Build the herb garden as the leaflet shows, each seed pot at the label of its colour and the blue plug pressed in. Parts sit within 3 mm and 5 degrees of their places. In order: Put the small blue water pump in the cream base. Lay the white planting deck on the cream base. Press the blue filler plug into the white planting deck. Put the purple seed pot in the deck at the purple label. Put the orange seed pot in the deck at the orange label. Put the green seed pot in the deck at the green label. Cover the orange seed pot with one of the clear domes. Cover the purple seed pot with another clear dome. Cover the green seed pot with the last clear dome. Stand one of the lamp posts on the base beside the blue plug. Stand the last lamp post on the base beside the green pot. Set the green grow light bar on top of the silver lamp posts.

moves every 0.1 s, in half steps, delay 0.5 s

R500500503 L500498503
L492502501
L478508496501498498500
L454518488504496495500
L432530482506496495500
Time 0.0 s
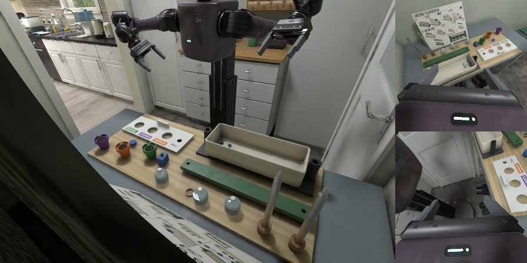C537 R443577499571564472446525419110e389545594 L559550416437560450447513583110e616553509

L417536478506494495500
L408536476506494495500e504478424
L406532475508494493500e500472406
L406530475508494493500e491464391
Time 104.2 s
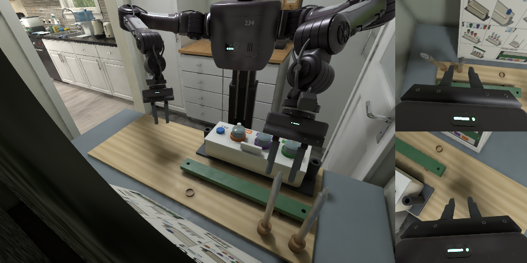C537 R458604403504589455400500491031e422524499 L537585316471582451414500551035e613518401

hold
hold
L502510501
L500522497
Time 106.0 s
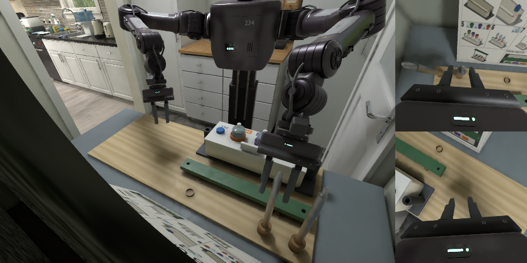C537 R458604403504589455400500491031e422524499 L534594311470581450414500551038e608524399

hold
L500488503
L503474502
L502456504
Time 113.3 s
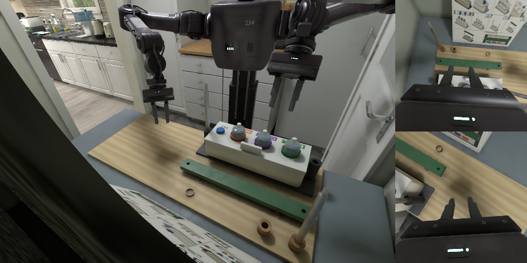C537 R459604403504589455400500491031e422524499 L549565349471582450413500550036e637512412

L498544412498492499500
L496542418498492499500
L496536428499494502500
L498526446499496502500
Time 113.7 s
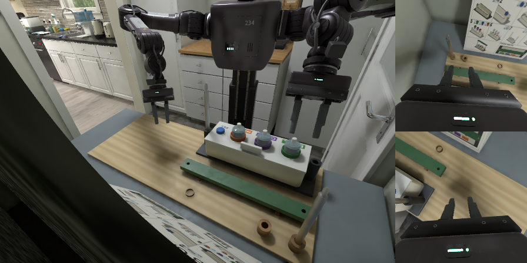C537 R459604403504589455400500491031e422524499 L554572328475581447409500542036e631514408

L499518464
L498508483
L499502494
hold
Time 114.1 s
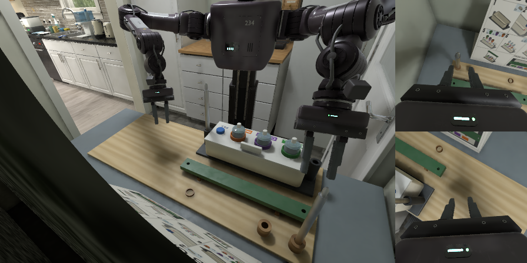C537 R458604403504589455400500491031e422524499 L553581309478582446407500537036e618519402

hold
hold
L500498503500498500500
L500500503
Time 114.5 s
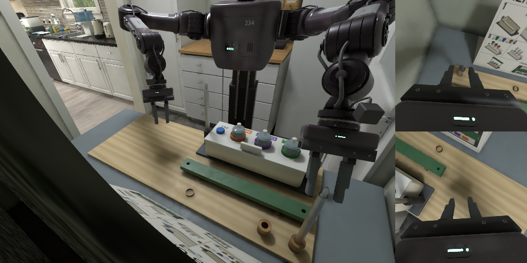C537 R459604403504589455400500491031e422524499 L553584303479581446407500536036e613521401

L499508504
L499520502
L497532498497500500500
L496538495
L496534495
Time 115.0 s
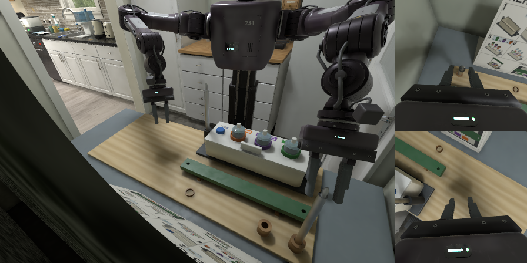C537 R458604403504589455400500491031e422524499 L553584303479581446407500536036e613521401

L498520496
L500508500
L502500504
hold
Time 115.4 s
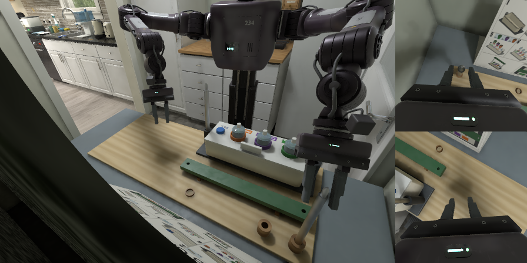C537 R459604403504589455400500491031e422524499 L552591302479581445407500536036e612524400

L502498504500500500464
hold
hold
hold
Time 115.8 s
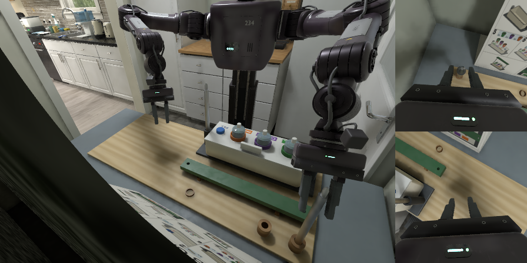C537 R458604403504589455400500491031e422524499 L551594301479581445407500536036e611526399

hold
hold
hold
hold
L502490501
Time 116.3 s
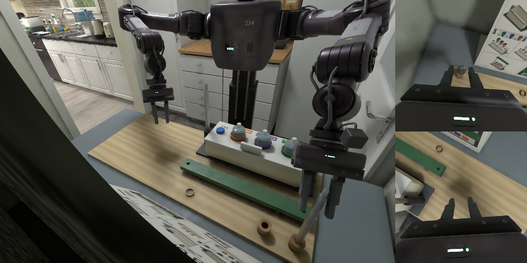C537 R458604403504589455400500491031e422524499 L552594301479581445407500536033e611526399

L502474501
L502456504
L502442507
L510436517
L521434535e528464513
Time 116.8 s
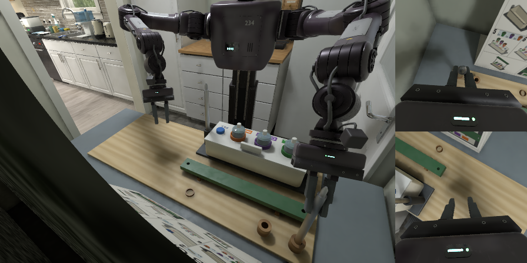C537 R459604403504589455400500491031e422524499 L552593301479581445407500536015e611526399

L534440555
L545448573
L551456583
L553462587
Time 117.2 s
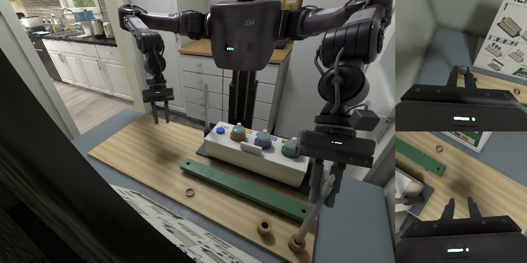C537 R458604403504589455400500491031e422524499 L552582302479581445407500536015e613520401

L553470589
L553478589
L553486589e568508546
L555492591
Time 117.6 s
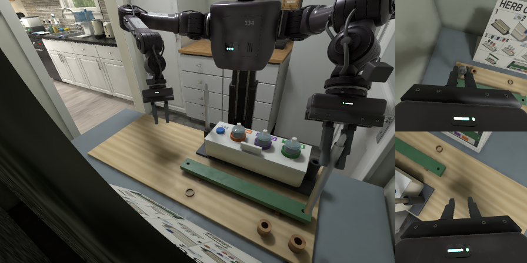C537 R459604403504589455400500491031e422524499 L561570317479580444407501536015e629514407

L550500587
L544510575
L529518551
L514524525
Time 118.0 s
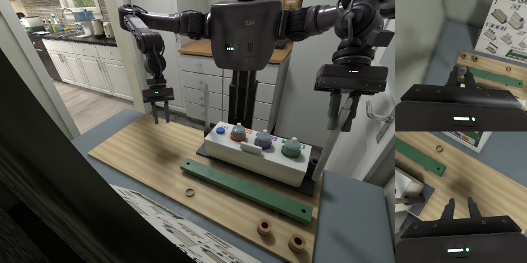C537 R459604403504589455400500491031e422524499 L571565333479580444407500536015e643515415

L502522507
L499512502
hold
hold
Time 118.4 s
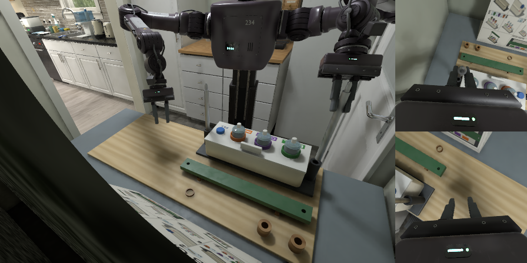C537 R459604403504589455400500491031e422524499 L582567351479580444407500536015e658522427

hold
hold
L499498502
hold
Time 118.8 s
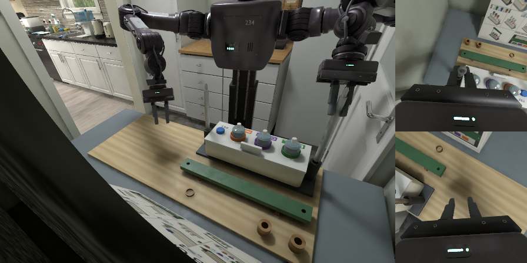C537 R459604403504589455400500491031e422524499 L582570352479581445407500536015e659523428

hold
hold
L504504505
L505512506
